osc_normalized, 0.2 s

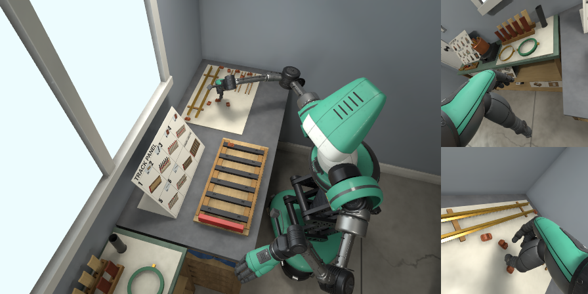R 501 -580 900, 5 -9 -99, 16 -98 10, 16, tips 15 25 124, 15 68 125, 7 43 74, -10 40 66, -21 39 60. L 515 386 1026, 1 -1 -100, -99 -17 -1, 96, tips 15 12 123, 21 -106 124, 4 -106 125, -13 -107 122, -28 -104 102. Base. Camera 662 646 2046, -8 -60 -80, -99 14 0

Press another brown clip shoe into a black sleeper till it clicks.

[0.003, -0.148, -0.073, -0.003, 0.009, -0.235, 0.68, 0.000, 0.000, 0.000, 0.000, 0.000, 0.000, 0.000, 0.000, 0.000, 0.000, 0.000, 0.000, 0.000, 0.000, 0.000, 0.000, 0.000, 0.000, 0.000, 0.000, 0.000, -1.00, 0.000, 0.000, 0.000, 0.000, 0.000, 0.000, 0.000, 0.000, 0.000, 0.000, 0.000, 0.000, 0.000, 0.000, 0.000, 0.000, 0.000, 0.000]
